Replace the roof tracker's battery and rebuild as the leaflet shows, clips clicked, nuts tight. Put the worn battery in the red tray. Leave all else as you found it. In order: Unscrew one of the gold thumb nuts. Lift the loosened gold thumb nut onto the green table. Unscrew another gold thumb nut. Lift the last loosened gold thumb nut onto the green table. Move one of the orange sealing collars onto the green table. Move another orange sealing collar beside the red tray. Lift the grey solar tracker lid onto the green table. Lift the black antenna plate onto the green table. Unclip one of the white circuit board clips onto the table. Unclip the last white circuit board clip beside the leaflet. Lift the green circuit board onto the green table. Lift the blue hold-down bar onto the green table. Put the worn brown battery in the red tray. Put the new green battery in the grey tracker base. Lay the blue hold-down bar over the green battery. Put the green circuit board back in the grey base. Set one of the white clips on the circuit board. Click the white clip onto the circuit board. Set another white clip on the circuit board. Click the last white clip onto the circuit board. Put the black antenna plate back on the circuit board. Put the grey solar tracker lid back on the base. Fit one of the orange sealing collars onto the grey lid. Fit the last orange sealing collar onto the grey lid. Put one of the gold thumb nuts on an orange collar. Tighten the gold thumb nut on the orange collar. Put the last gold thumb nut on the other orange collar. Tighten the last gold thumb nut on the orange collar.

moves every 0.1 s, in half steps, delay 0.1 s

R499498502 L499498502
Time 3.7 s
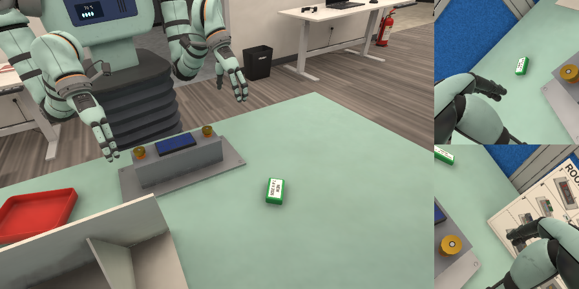C537 R432576355500600500554500416081t513490603i518589604m503590605e374578409 L500573400500600500446500584080t513510603i518411604m503410605e463578468

R492494494500502500500t500506501i500494501m500494500e493500490 L507494508e512500504
R479488481500504500500t500511501i500489501m500488500e482498474 L522488517e530500510
R461482462500508500500t500511501i500488501m500488500e468494453 L543480530e555498517
R444476442500512500500t500512500i500489500m500488500e451488432 L566474545e581496529
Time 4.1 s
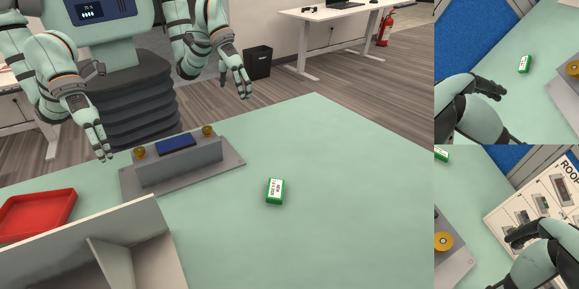C537 R429575352500600500553500415071t513498605i518580606m503581605e372578407 L503572403500600500446500584080t513510603i518411604m503410605e466578469

R434470432500514500500t500511500i500489500m500488500e437480422 L578470552e598488542
R431468429500516500500t500503500i500499500m500499500e444476432 L582466555e590482541
R434470435498516499500t500507500i500496500m500497500e464480455 L575468550e562482527
R444476445498512499500t500503500m500497500e479486471 L564474544
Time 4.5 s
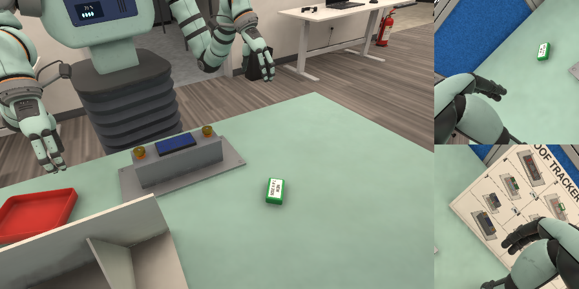C537 R414569336500600500543500410052t513507605i518571606m503572605e360574392 L521566414500600500446500584080t513510603i518411604m503410605e484575477

R458482460500508500500i500497500m500497500e487488477 L547480534
R472486474499506502500t500501500m500498500 L529486522
R483490487499504502500t500503500i500498500 L516490512
Rt500507499i500495499m500497499
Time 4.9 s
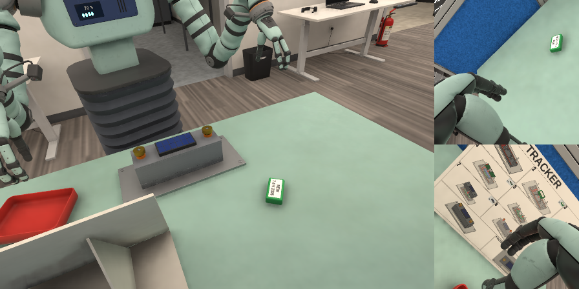C537 R407566328500600500537500407045t513511605i518568606m503569605e357571386 L530562420499600500446500584080t513510603i518411604m503410605e492573479

Rt500500499i500500499m500499500
Rt500498500i500501500
hold
hold
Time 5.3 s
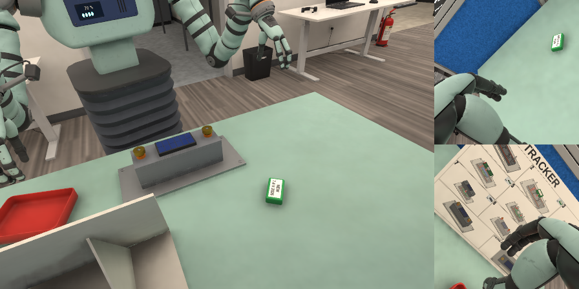C537 R406566328500600500537500407043t513512604i518567605m503568605e357571386 L530562420500600500446500584080t513510603i518411604m503410605e492572480

hold
R499496502 L498496503
hold
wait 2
B499503499
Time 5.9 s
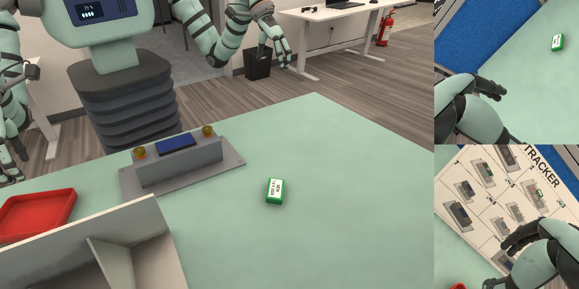C537 R406566328500600500537500407044t513511604i518567605m503568605e357571386 L530562420500600500446500584080t513510603i518411604m503410605e492572480

B498511496
B497523493
B495534490
B493543487
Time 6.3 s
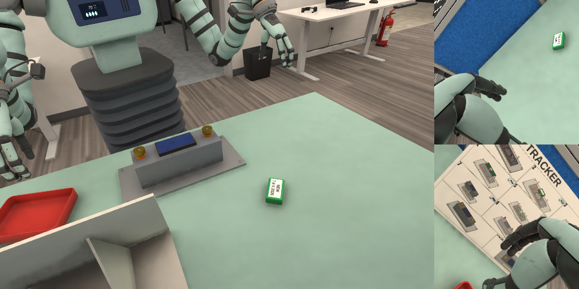C537 R408566331500600501536500407044t513511604i518567605m503568605e360571390 L534561422500600501447500585080t513510603i518411604m503410605e497572482

B492551484
B491557482
B491561481
B491563480
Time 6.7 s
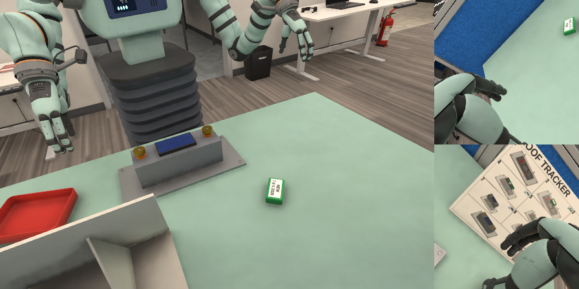C537 R421565348500600500531500405044t513511604i518567605m503568605e374571407 L551562432500600500451500587080t513510603i518411604m503410605e514572493

B491564480
B491561481
B491557482
B492551484
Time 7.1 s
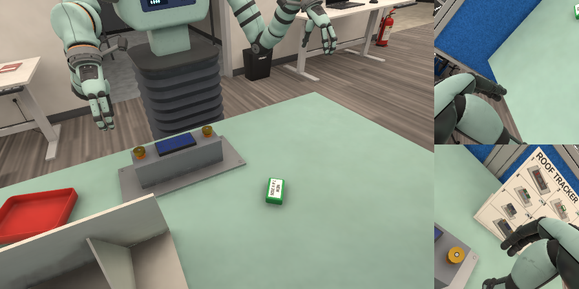C537 R435565366500600500525500403044t513511604i518567605m503568605e391571427 L570562442499600500457500590080t513510603i518411604m503410605e537572504

B493543487
B495533490
B496523493
B498511496
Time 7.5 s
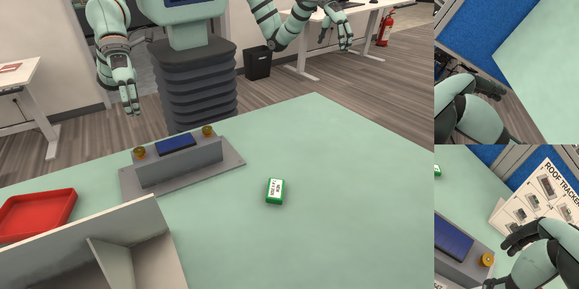C537 R445565377500600500521500402044t513511604i518567605m503568605e404571441 L583562448499600500460500592080t513510603i518411604m503410605e553572511

hold
hold
hold
hold
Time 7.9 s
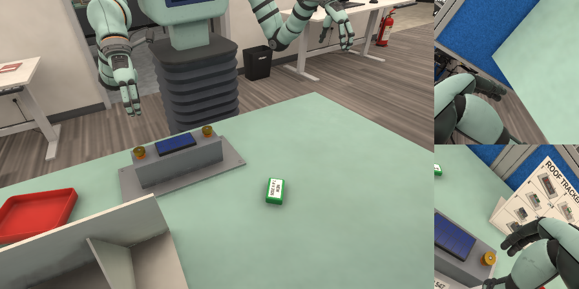C537 R444566377500600500521500402044t513511604i518567605m503568605e406571443 L582562447500600500461500592080t513510603i518411604m503410605e556572512

L503498506
hold
hold
hold
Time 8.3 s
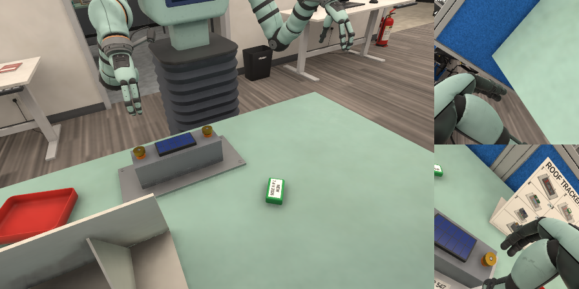C537 R445565377500600500521500402044t513511604i518567605m503568605e406571443 L583562448500600500461500592080t513510603i518411604m503410605e556572513

R496500498t500501500i500499500m500499500
R497508489500496500500t500502500
R496520478500490500500t500506500i500496500m500498500
R494536461500484500500t500501500i500499500m500499500
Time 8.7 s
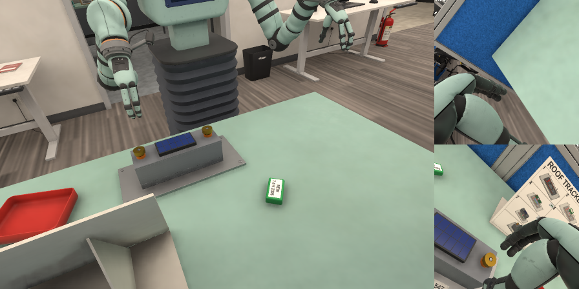C537 R445567375500600500523500403042t513512604i518566605m504567605e405570443 L583562447500600500461500592080t513510603i518411604m503410605e556572512

R492550446498480499500t500505499i500496499m500497499
R491558448498478499500t500499500i500499500m500498500
R493560462498482499500t500499500
R496552482498490499500t500499500
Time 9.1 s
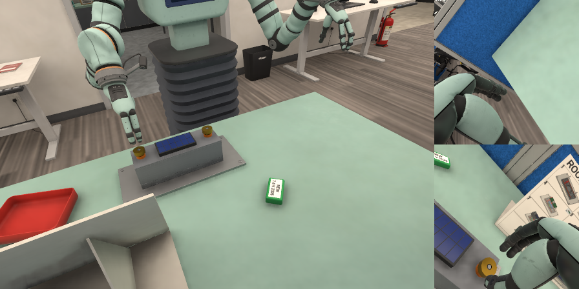C537 R444579364499600501537501407036t513515604i518563605m504564605e399568440 L583562447500600500461500592080t513510603i518411604m503410605e556572512

R497538496498496499500
R499524502
R501514503
R501506503
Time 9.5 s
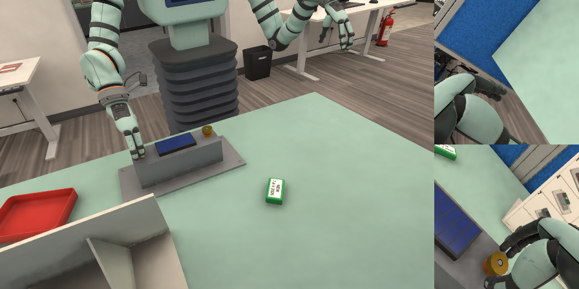C537 R443588363500600500540500408037t513515604i518564605m504564605e397568442 L583562448500600500461500592080t513510603i518411604m503410605e556572513

R499500502
hold
hold
R518496500t500502500i500498500m500499500
R528496494t501509499i500494499m500497499
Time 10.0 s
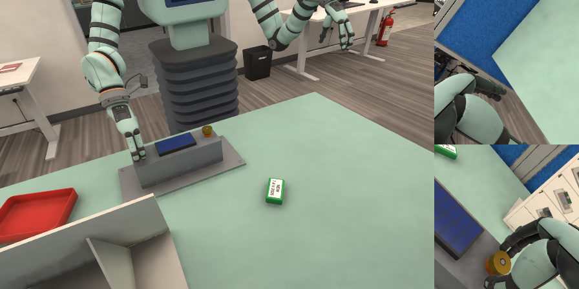C537 R443588363500600500540500408037t513515604i518564605m504564605e397568442 L583562447500600500461500592080t513510603i518411604m503410605e556572512

R491496482t500503500i500497500m500498500
R449496476t500499500i500501500
R445496498
R470496527t496504500
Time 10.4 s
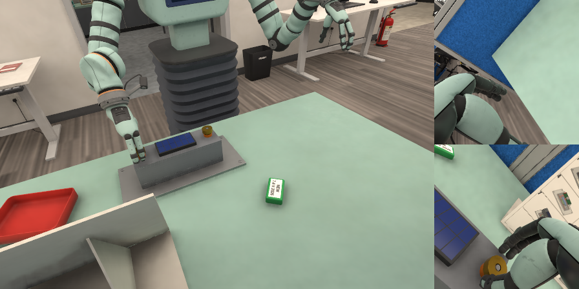C537 R442588360500600500540500408036t516513605i518560605m504562605e396567440 L583562448500600500461500592080t513510603i518411604m503410605e556572512

R523498542t499502500
R566498537t500501500
R563496508
R533496476
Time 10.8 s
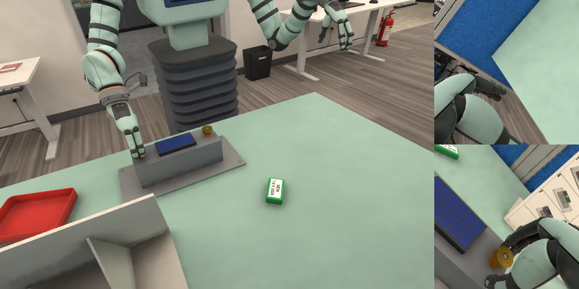C537 R445588366500600500540500408036t513517604i517565605m503565606e397569444 L582562447500600500461500592080t513510603i518411604m503410605e556572512

R477496461
R432496467
R434496497
R465498527t494506500
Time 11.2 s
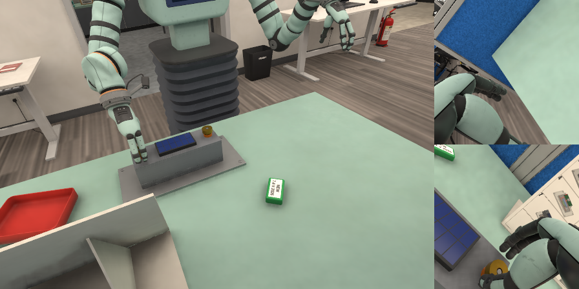C537 R443588360500600500540500408039t518511605i518563605m503562605e396567440 L583562448499600500461500592080t513510603i518411604m503410605e556572513

R522498543t498502500
R566496537
R566496508
R534496477
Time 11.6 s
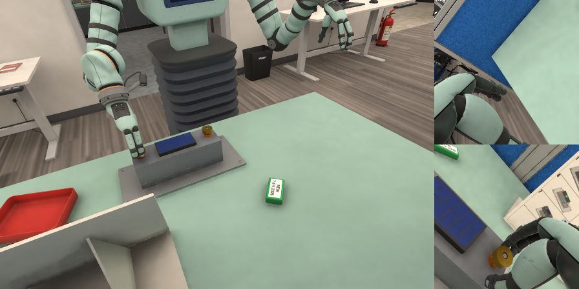C537 R444588366500600500540500408036t512517605i517565605m503565606e396569444 L582562447500600500461500592080t513510603i518411604m503410605e556572512

R477496463
R430498466
R432498496e468498513
R467498528
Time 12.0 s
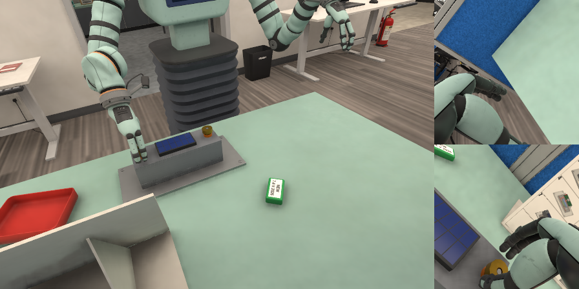C537 R442588360500600500540500408038t517511605i518563605m503562605e396567440 L583562448499600500461500592080t513510603i518411604m503410605e556572513

R525498543
R568496538
R566496508
R533496476
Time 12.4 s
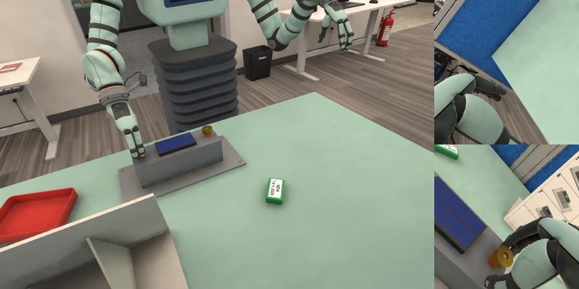C537 R445588366500600500540500408036t512516605i517565605m503565606e397569444 L582562447500600500461500592080t513510603i518411604m503410605e556572512

R475494462
R430496466
R434498497
R467498528
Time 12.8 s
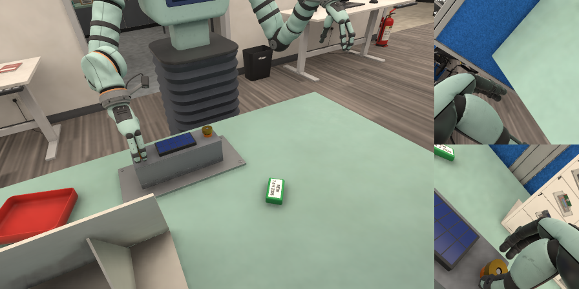C537 R442588360500600500540500408039t516511605i518563605m503562605e396567440 L583562448499600500461500592080t513510603i518411604m503410605e556572513

R523498542
R568496538
R566496508
R533496476
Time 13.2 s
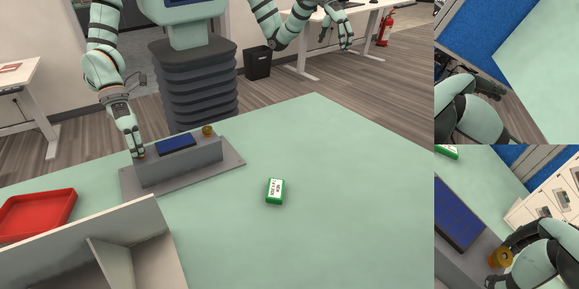C537 R445588366500600500540500408036t512516605i517565605m503565606e396569444 L582562447500600500461500592080t513510603i518411604m503410605e556572512

R475496462
R432496467
R434498497
R467498528t495506499
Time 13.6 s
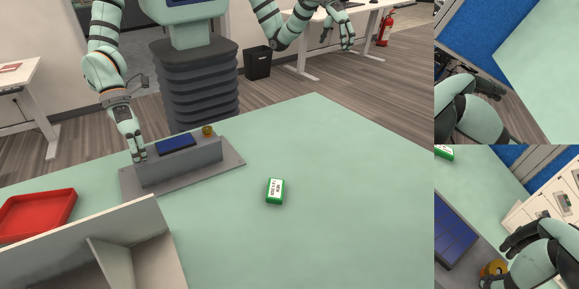C537 R442587360500600500540500408039t516511605i518563605m503562605e396566440 L583562448499600500461500592080t513510603i518411604m503410605e556572513

R523498542t499502500
R568496538
R566496508
R533496476
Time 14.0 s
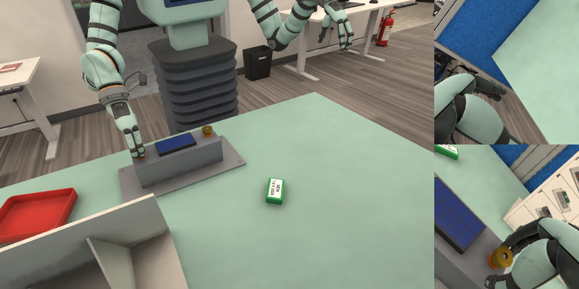C537 R445588366500600500540500408036t512517605i517565605m503565606e396569444 L582562447500600500461500592080t513510603i518411604m503410605e556572512

R477496463
R430498466
R432498496
R465498527t495506499
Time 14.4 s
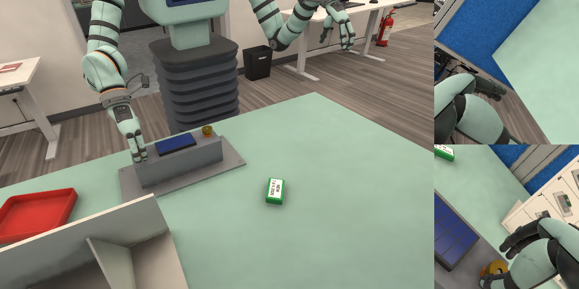C537 R443587360500600500540500408039t517511605i518563605m503562605e395566440 L583562448499600500461500592080t513510603i518411604m503410605e556572513

R525498543t499502500e511520526
R568496538
R566496508
R533496476
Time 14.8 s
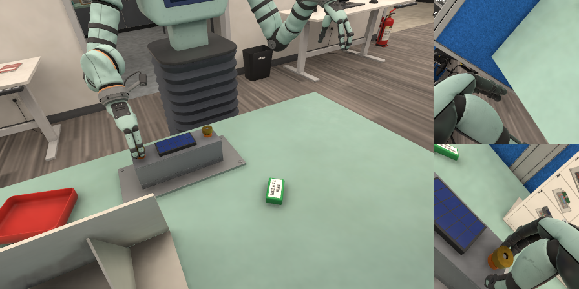C537 R445588366500600500540500408036t512517605i517565605m503565606e396569444 L582562447500600500461500592080t513510603i518411604m503410605e556572512

R475494462
R430496466
R434498497
R466498530t494506499
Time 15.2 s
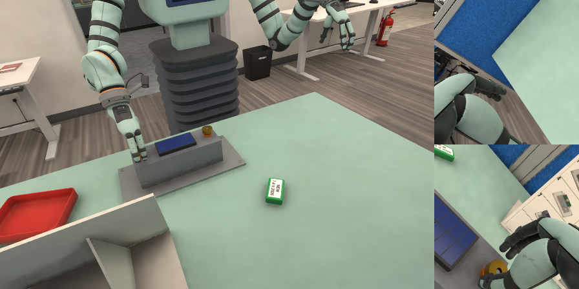C537 R443587360500600500540500408039t517511605i518563605m503562605e396566440 L583562448499600500461500592080t513510603i518411604m503410605e556572513

R522498543t499502499
R568496538
R566496508
R533496476i500497500
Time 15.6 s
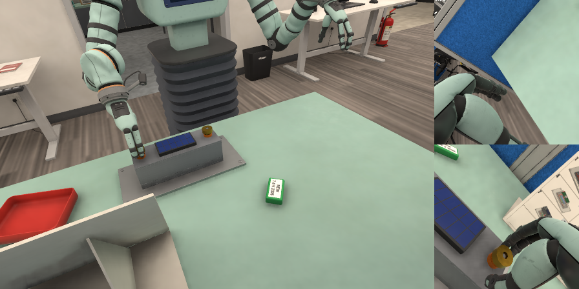C537 R444587366500600500540500408036t512517604i517565605m503566606e396569444 L582562447500600500461500592080t513510603i518411604m503410605e556572512

R477496463i500499500
R432496467
R434498497
R465498527t495505500
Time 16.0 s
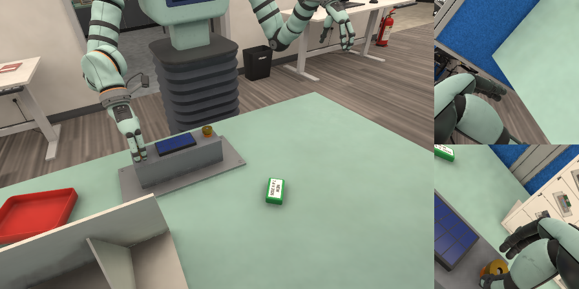C537 R443587360500600500540500408038t517512605i518562605m503562605e395566440 L583562448499600500461500592080t513510603i518411604m503410605e556572513

R523498542
R564496538
R541494508
R498494483
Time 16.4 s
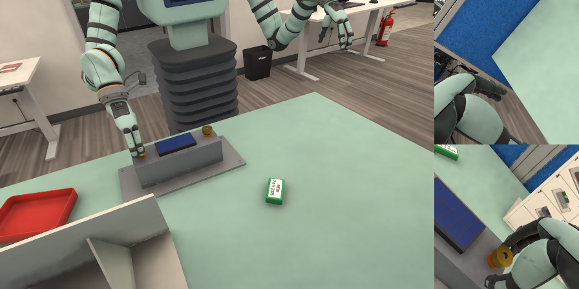C537 R444587366500600500540500408036t512516605i517565606m503565606e395569443 L582562447500600500461500592080t513510603i518411604m503410605e556572512

R484494483
R490496493
hold
hold
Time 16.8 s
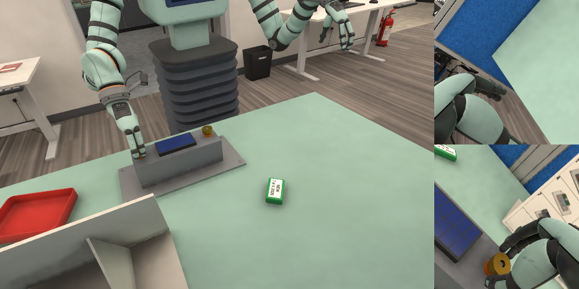C537 R444587363500600500540500408033t512517605i518562605m503562605e395567441 L583562448500600500461500592080t513510603i518411604m503410605e556572513

R518498500
R527500496
R491498482
R449496476t501501500
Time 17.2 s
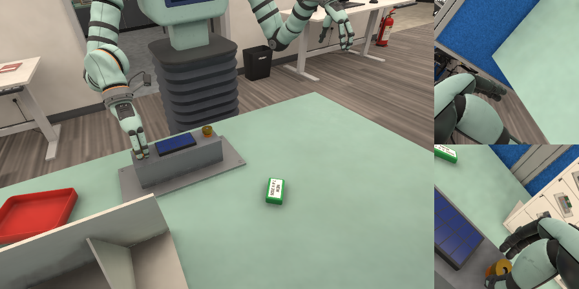C537 R446587362500600500540500408035t512515605i518562605m503562605e397567440 L583562447500600500461500592080t513510603i518411604m503410605e556572512

R446498499t499504499
R471498530t499505499e481512528
R522496543t500501500e512520524
R568496538
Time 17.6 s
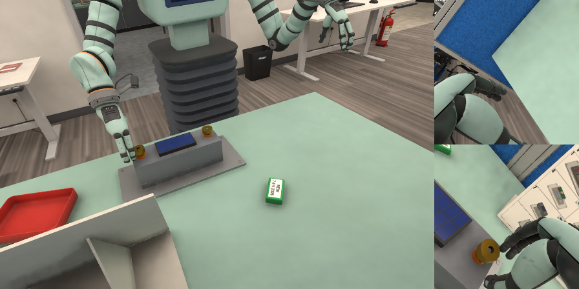C537 R438587362500600500540500408033t513516604i518562605m504562605e392567442 L583562447500600500461500592080t513510603i518411604m503410605e556572512

R566496508
R533496476
R476496460
R432498467
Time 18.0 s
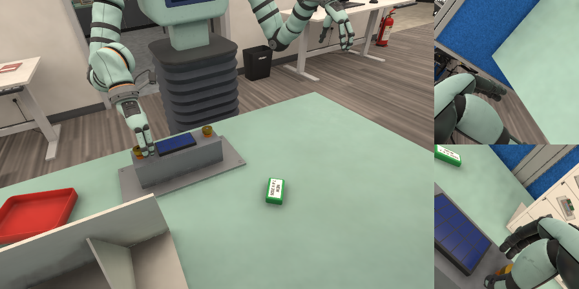C537 R449587363499600500540500408034t513516605i518563605m503562605e399568441 L583562447500600500461500592080t513510603i518411604m503410605e556572512

R434498497
R465498527t494506499
R522498543t498502500
R568496538
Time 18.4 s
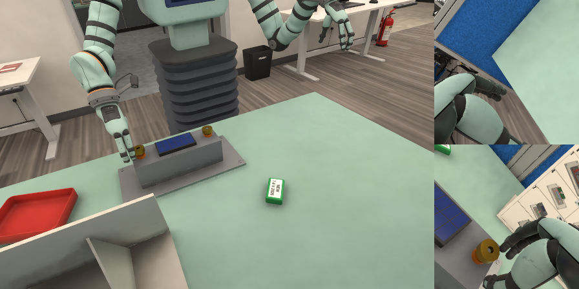C537 R438587362500600500540500408034t513516605i518562605m503562605e392567442 L582562447500600500461500592080t513510603i518411604m503410605e556572512

R566496508
R534496477
R475496462
R430496466
